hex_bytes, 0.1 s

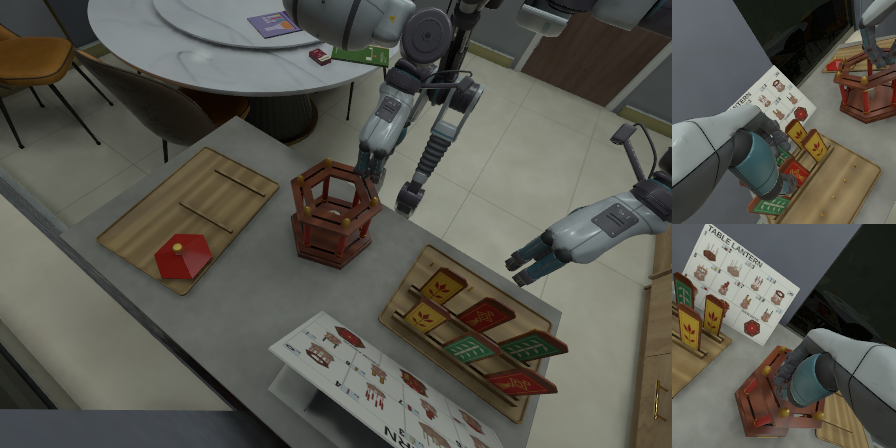R 124 480 436, -1 100 0, -58 0 -81, 0, tips 22 52 153, 34 64 155, 9 64 154. L 386 449 221, -1 100 0, 86 0 51, 40, tips 22 -28 153, 34 -88 155, 9 -88 154. Base. Camera 704, 8 85 53, 100 -9 0

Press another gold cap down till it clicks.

87186280F800800800FFF8078327F17F67EA7F77FF7ED7F8800800800800800800A95800800800800800800800800800800800800
